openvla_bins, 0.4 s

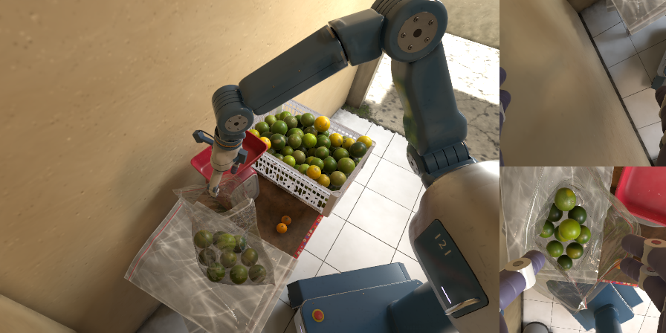R -67 32 764, -15 59 79, 39 -70 60, 68, tips 0 -43 146, 12 42 147, -12 42 147. L 27 320 295, -41 42 81, 85 -13 50, 126, tips 0 75 145, 12 -74 147, -12 -74 147. Camera 960, 4 -62 -79

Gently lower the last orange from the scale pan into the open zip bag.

137 102 90 134 117 136 168 128 126 128 128 130 128 128 130 128 128 128 128 128 128 128 255 128 128 128 128 128 128 128 128 128
